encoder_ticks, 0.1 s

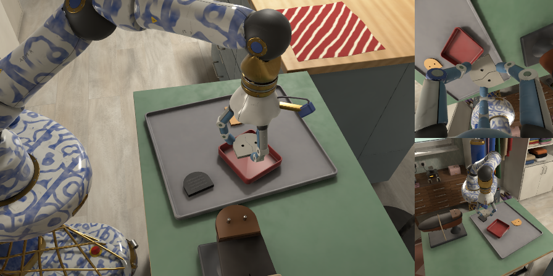R joints 126 -54 106 63 52 94 105, 562 226 162, 0 0 -100, -34 -94 0, 52, tips 0 -34 146, 28 17 146, -31 18 146. Torso joints 497. Camera 667 -251 741, -25 60 -76, 92 40 2
3485,1432,3257,2766,2643,3121,3241,52,0,-34,146,28,17,146,-31,18,146,497

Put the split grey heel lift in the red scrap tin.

3441,1402,3268,2792,2663,3080,3254,37,0,-19,142,11,7,139,-13,8,140,497
